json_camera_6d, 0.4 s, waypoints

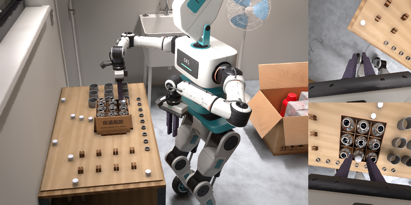R -188 -39 1906, 0 86 51, -13 -51 85, 48. L 85 140 1590, 0 86 52, -75 -34 57, 20. Base. Camera 1145, 0 -86 -51
{"right": {"position": [-0.188, -0.039, 1.906], "rotation": [-0.992, 0.068, -0.110, -0.130, -0.507, 0.852], "gripper": 0.048}, "left": {"position": [0.085, 0.140, 1.590], "rotation": [-0.666, 0.385, -0.639, -0.746, -0.344, 0.571], "gripper": 0.020}, "base": [0.000, 0.000, 0.000]}

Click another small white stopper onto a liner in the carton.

{"right": {"position": [-0.314, -0.049, 1.917], "rotation": [-0.992, 0.069, -0.110, -0.129, -0.509, 0.851], "gripper": 0.048}, "left": {"position": [0.084, 0.140, 1.590], "rotation": [-0.666, 0.385, -0.639, -0.746, -0.344, 0.571], "gripper": 0.020}, "base": [0.000, 0.000, 0.000]}
